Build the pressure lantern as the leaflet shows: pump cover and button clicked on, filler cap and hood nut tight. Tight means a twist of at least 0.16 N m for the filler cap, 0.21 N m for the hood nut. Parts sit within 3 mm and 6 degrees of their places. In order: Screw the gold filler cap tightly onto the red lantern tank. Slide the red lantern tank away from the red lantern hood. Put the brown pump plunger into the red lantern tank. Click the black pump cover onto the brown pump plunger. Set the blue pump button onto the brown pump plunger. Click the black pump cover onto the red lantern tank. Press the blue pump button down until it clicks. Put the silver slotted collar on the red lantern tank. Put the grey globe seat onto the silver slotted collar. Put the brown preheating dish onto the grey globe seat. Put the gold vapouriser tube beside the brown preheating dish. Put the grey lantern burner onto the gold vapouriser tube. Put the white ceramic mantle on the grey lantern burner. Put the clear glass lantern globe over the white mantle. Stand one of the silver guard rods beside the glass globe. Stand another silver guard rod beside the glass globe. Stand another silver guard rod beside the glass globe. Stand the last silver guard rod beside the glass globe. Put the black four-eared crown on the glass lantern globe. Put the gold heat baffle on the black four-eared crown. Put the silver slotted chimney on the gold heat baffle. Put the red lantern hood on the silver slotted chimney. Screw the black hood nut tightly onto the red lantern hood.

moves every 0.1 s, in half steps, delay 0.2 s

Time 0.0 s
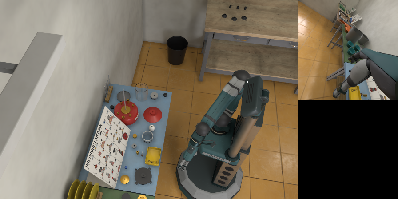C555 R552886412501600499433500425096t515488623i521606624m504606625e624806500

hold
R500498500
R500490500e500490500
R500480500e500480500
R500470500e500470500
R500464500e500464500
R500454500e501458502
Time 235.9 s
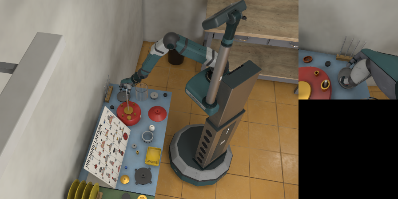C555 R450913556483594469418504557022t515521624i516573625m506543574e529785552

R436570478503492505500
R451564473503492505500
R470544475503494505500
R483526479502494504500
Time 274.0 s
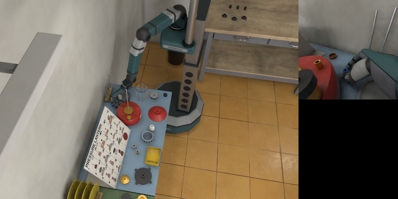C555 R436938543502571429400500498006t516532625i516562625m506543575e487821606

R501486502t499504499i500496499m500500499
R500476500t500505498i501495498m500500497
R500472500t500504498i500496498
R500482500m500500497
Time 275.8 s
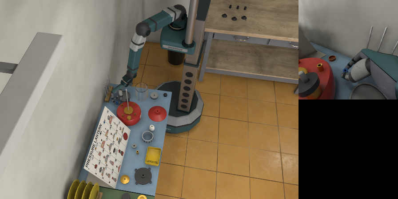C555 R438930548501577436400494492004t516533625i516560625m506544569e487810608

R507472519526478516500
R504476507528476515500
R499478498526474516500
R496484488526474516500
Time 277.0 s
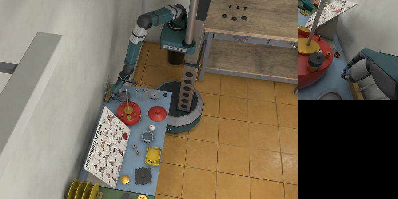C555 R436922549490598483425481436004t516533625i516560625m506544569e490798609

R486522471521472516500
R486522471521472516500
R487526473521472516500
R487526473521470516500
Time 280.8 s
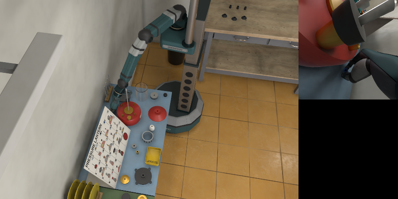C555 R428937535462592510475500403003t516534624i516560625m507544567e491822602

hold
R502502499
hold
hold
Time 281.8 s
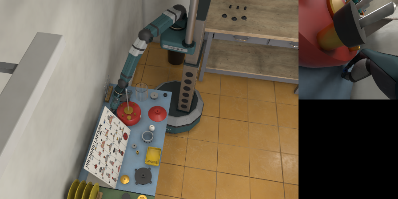C555 R428937535462592510475500403003t515534625i516560625m507544567e491822602

R502500499494522483500
R500500500493524481500
R499500498491524482500
R499502498491524482500
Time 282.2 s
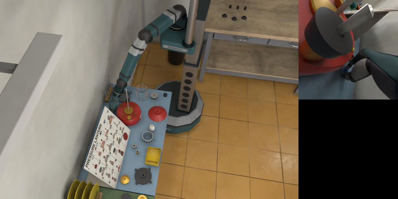C555 R429937535474596511463500407003t515534625i516560625m507544567e491822603

R500502500490524485500
R498500501490526485500
R498500501488526484500
R498500501488526486500
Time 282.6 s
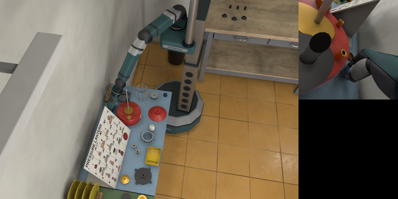C555 R429937534487599508448500415003t516534625i516560625m507544567e490823603

R498500501488526486500t501505498i500496499
R498500501487526487500t501504498
R498500501487526487500m500500501
R501500502491516491500
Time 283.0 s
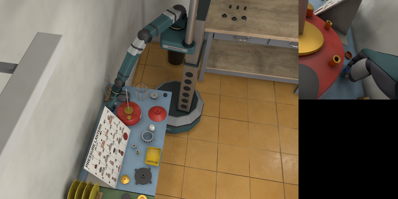C555 R429937534499600501433500426003t517534625i516560625m507544567e490823604

R500500500496506497500t500504499
R500500500
hold
hold
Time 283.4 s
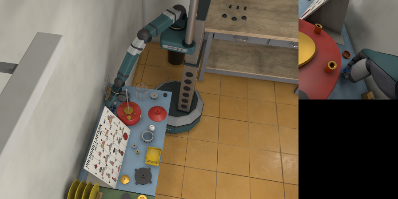C555 R429937534505600495424500434004t517534624i515561625m507544567e489823604

hold
hold
hold
Rt500502500i500498500
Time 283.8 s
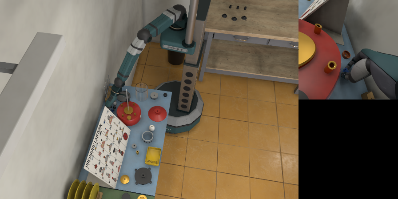C555 R429937534504600495425500434004t517534624i515561625m507544567e489823604

Rt500501500i500499500
Rt500498500i500502500
Rt500496500i500504500
hold
Rt500497500m500500501
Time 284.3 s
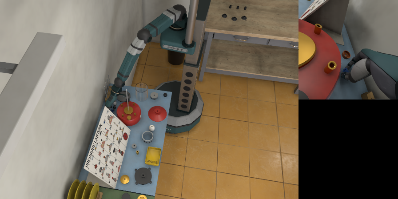C555 R429937534504600495425500434005t517533624i515562626m507544567e489823604

Rm500500502
hold
Rt499499500m500499503
Rm500499503
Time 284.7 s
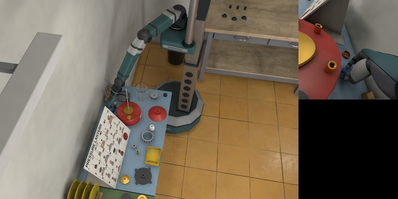C555 R429937534504600495425500434010t516529624i515565626m507544568e489823604

Rm500500502
Rm500500502
Rm500500502
hold
Rm499501502
hold
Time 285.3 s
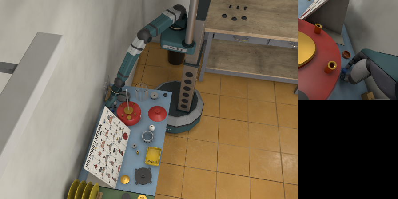C555 R429937534504600495425500434011t516528624i515565626m507543573e489823604

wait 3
R502500499
R504500498
R505500497
R505500497
Ri499501500
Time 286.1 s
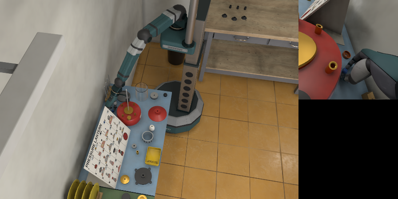C555 R430937534505600495425500434011t516528624i515565626m506544574e489823604

hold
Ri499501499
hold
Rt499505500i500495500
Ri500497500
R500500500i501496500
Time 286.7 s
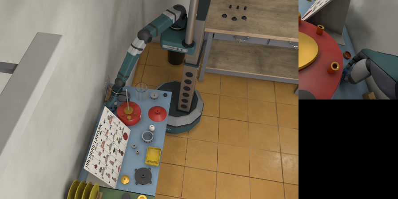C555 R430938534505600495425500434011t516528624i515566625m506544575e490823604

Rt500505500i501495500
hold
Rt501502499i500499499
Rt500505498i500496498m500500497
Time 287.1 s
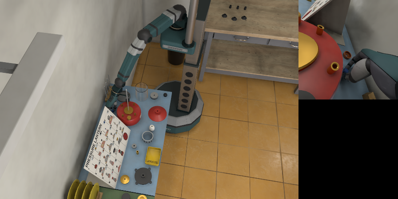C555 R430937534505600495425500434005t515533625i516562626m506544574e490823604

hold
Rt500506499i500494499m500500497
Rm500500497
Rt501506499m500500497
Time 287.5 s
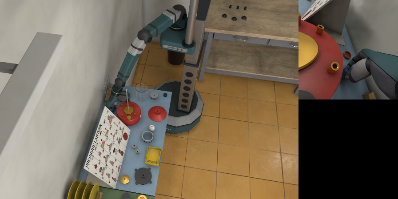C555 R430938534505600495425500434004t515534624i515561625m506544572e490823604

Rm500500497
hold
Rm500500497
R500500500496510496500
R498500501489518492500
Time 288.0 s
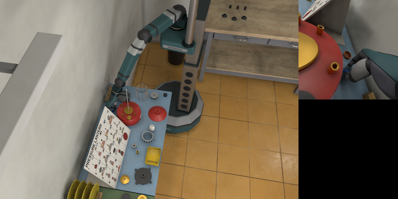C555 R430938534505600495425500434004t515534625i515561626m506544569e490823604

R499502503486524489500
R499502503484524490500
R501502502484524490500
R501502502484522490500
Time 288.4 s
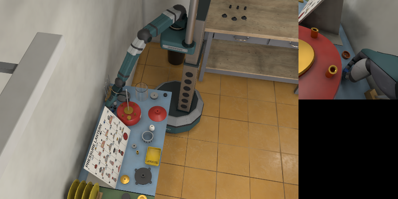C555 R430938533508599488418500442004t515534625i515561626m506544566e489823604

R501502502484522490500
R501502502483522493500
R501502502483520493500
R502504504483520493500
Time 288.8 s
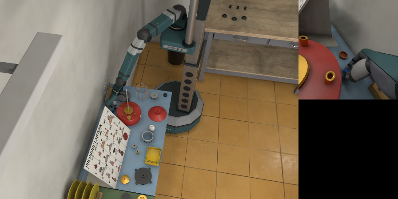C555 R430937533512596475410500457004t515534625i515561626m506544566e489822604

R502504504481518494500
R501504502482518495500
R501504502482516495500
R501504502482516495500
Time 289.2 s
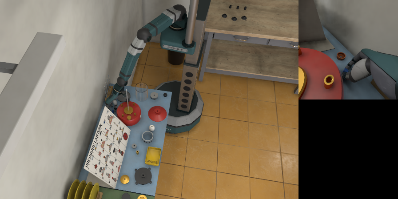C555 R430937533512592462405500470004t515534625i515561626m506544566e489822605

R503504501482516495500
R503504501482514495500
R503504501481512498500
R501504502484512499500
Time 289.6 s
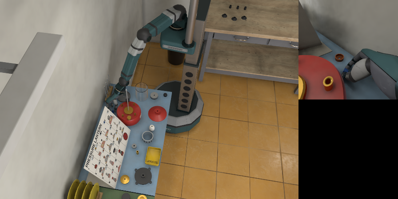C555 R431937533510585449402500481004t515534625i515561626m506544566e489822605

R500504500488508499500
hold
R500502500
hold
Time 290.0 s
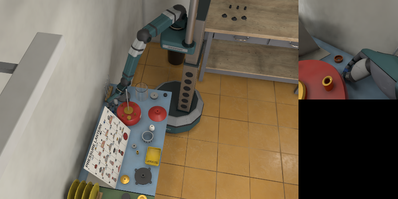C555 R431938533507579439401500489004t515534625i515561626m506544566e489824605

hold
hold
hold
hold
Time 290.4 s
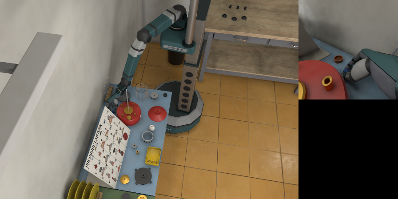C555 R431938533507579439401500489004t516534625i515561626m506544566e489824605

Rt500503499i501497499
Rt499500500i500499500
Rt500498500i500502500
Rt500495500i499504500
Rt500493500i500505500m500500502
Rt499493500i499505500
Rt499494500i500505500m500500502
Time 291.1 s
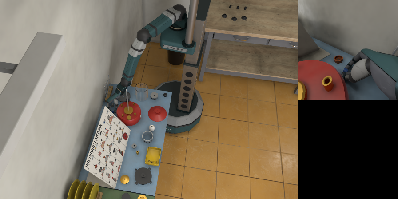C555 R431938533507579439401500489006t516533625i515563626m506544566e489824605

Rm500500502
Rm500500502
Ri499501500m500500502
Rt499502500i500498500m500499505
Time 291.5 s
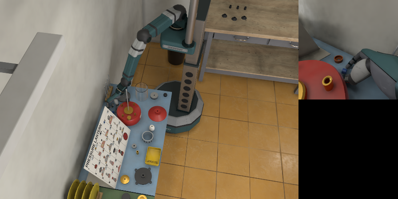C555 R431938533507579439401500489015t516527624i515568625m506544569e489824605

Rt499504499i500496499m500499502
Rt500505499m500500499
Rt500505499i501495499m500500497
Ri500497499m500500497
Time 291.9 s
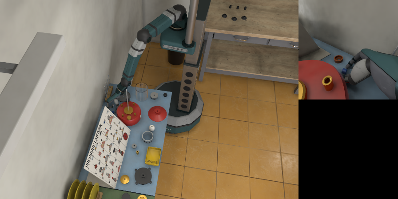C555 R431938533507579439401500489012t516528624i516566625m506543573e489824605

Ri500498500m500500497
Rt500502500i500499500m500500497
Rt499501500
Rt499500500
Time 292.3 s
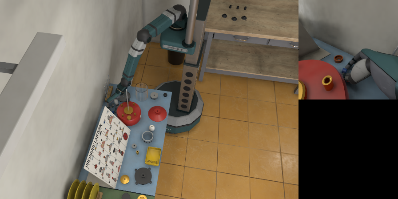C555 R431938533507579439401500489007t516532623i516563624m506544568e489824605

Rt499501500
R500500500t499499500i499501500m500500501
R501500497m500500502
Rt499498501m500500503
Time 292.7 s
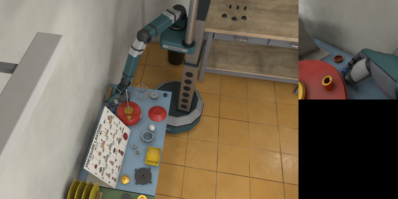C555 R431938533507579439401500489006t516532624i516563624m506543567e489824605

Rt500498501i500501501m500500503
Rt500495501i500502501m500500505
R500502500m500500505
Rt499495500m500500502
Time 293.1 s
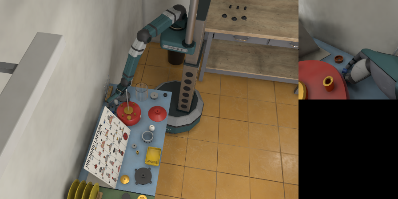C555 R431938532507579439401500489008t516531624i515565625m506543570e489824605

Rt499504500i500495500m500501501
hold
Ri500495500
Rt499505500i500494500
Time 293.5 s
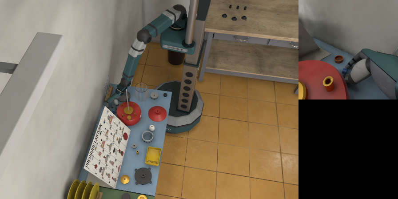C555 R431938532507579439401500489010t516529624i515564626m506543574e489824605

Rt499501499i500498499
Rt500505498i501494498m500500499
Rt500509497i501491496m500500497
R500500500
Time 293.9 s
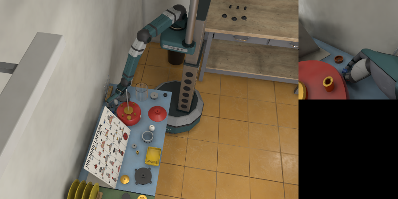C555 R431938532507579439401500489006t516532625i515560626m506544574e489824605

R500494500m500500497
R500484500t500507498i501494498m500500497
R500474500t500504499i500497499m500500497
R500472500m500500497
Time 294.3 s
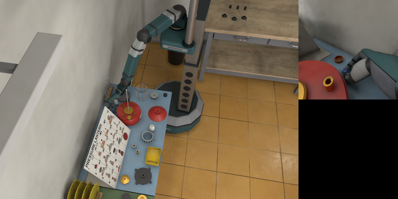C555 R431937532507579439401500489005t516532624i516559625m507544571e489824604

R500476500t500503499m500500497
R500484500m500500499
hold
hold
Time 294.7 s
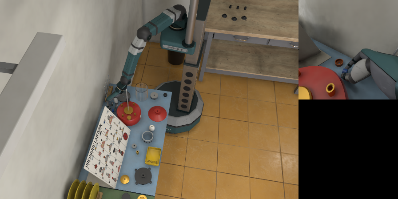C555 R431932532507579439401500489005t516532624i516560625m507544567e489819605

hold
R498490501501498502500
R496476502504494504500
R493456504510490511500
R492440506512484516500
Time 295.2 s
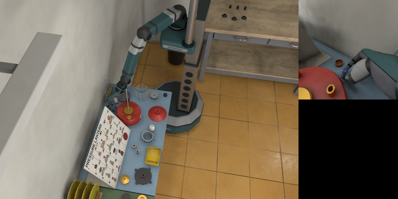C555 R431931532507579439401500488005t516532624i516560625m507544567e489818605

R493428508517480521500
R495426509518478522500
R501428511518478522500
R508432512518478522500
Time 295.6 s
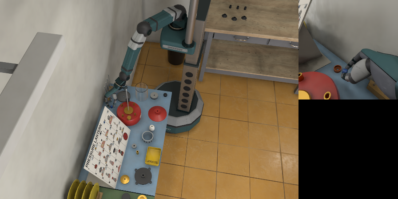C555 R429920534504585447403491478005t516532624i516560625m507544567e489808606

R518440514520476523500
R527448514520474523500t501505499
R537460515518476522500t501506499i501495499m500500499
R544466516518476522500t501507499i501494499
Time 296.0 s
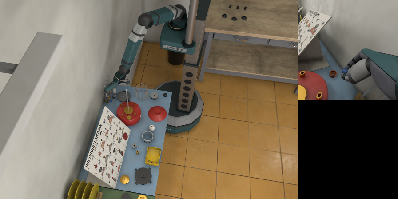C555 R430907537497591458410479461005t516532624i516560625m507544567e492794609

R550476515518474522500t501507498i501493498m500500497
R552482515518474522500t501508498i501492498
R550490511517474521500i501491497m500500497
R547494510517474521500t500507498i501493498
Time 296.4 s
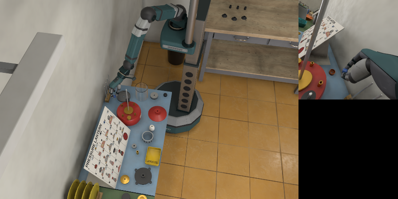C555 R438900541488594469423471443005t516533624i516560625m507544566e496785611

R544496507518474522500t500506498i501494498m500501499
R540496505516474523500t500503499i500497499
R535496503516476523500m500500502
R530498501516476523500m500499503
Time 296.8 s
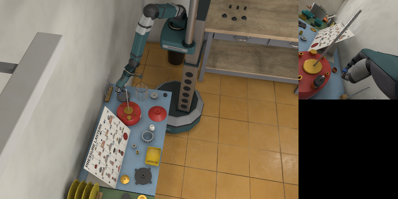C555 R447898543477595477440468427005t516533624i516560625m507545563e501780611

R527498500516476523500m500499503
R524498499516476523500m500499502
R521498497516476523500
R518500496517476525500
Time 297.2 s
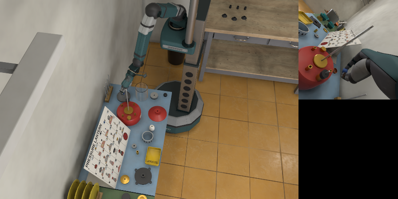C555 R452897544465592483459469414005t516532624i516560625m507544566e504778610

R516500497515476526500
R516500497515476526500
R515500495515478526500
R513502496515478526500
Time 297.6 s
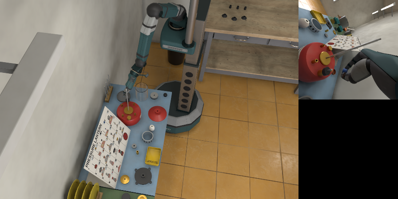C555 R456897544451586486480474406005t516532624i516560625m507544567e506777609

R512506496515478526500
R511508495515478526500
R511510495515478526500
R508514494515478526500
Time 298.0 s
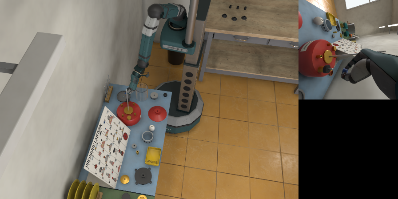C555 R458897543438577486500482402005t516532624i516560625m507544567e507778607

R506520495512480525500
R504526496511484522500
R504528498507488514500
R502526499504494509500
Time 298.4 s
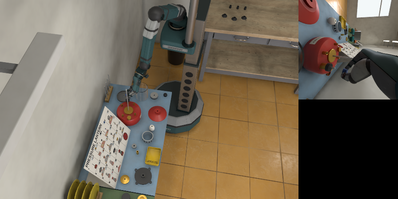C555 R459900541427566484517494402005t516532624i516560625m507544567e508781604

R502516499
hold
hold
hold
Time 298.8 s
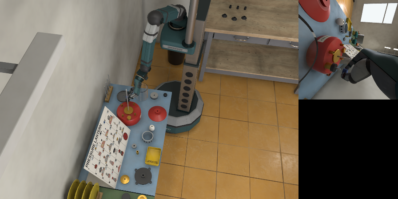C555 R459904541423561482522499403005t516532624i516560625m507544567e507786602

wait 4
R501502502502500499500
R501504502504500498500
R504504503504498498500
R504502503504498498500
R501502502
